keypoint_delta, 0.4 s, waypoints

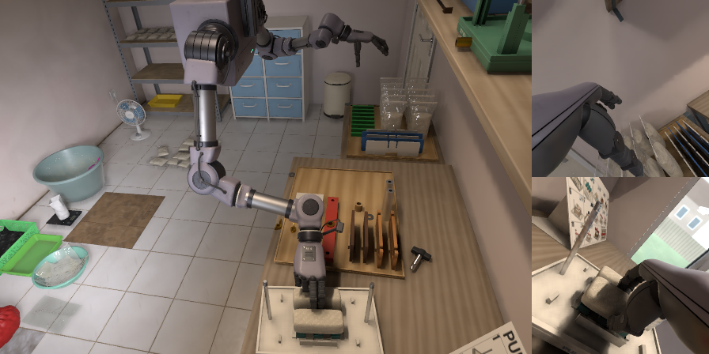R 64 795 528, -2 95 -30, -8 -30 -95, 43, tips 14 18 124, 23 76 125, 5 76 125, -12 43 56, -28 40 51. L 394 525 1448, 42 90 -9, -88 43 20, 96, tips 15 12 123, 26 -105 124, 5 -106 125, -16 -106 122, -40 -102 103. Base. Camera 872, -5 61 79, 100 8 0

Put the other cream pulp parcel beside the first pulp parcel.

R500501499500501508499499498t500497500i500504500m500503500r500500500l500500501 L501500500498499501499501500t500500500 B500500500
